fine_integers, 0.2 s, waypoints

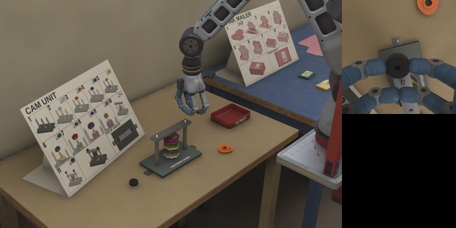R 687 284 925, -1 0 -100, -98 22 1, 22, tips 19 -20 130, 18 18 130, -18 7 126, -18 -7 126. Base. Camera -291 1374 1746, 61 -62 -49, -71 -70 1
68749,28386,92499,19590,-24483,-104,2160,1883,-2000,13002,1842,1760,13020,-1842,658,12557,-1842,-650,12552,0,0,0

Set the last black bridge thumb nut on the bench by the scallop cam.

68733,25558,91499,13912,-28142,20,807,1867,-1158,12572,1842,236,12229,-1842,337,12342,-1842,-331,12340,-2,-28,-1
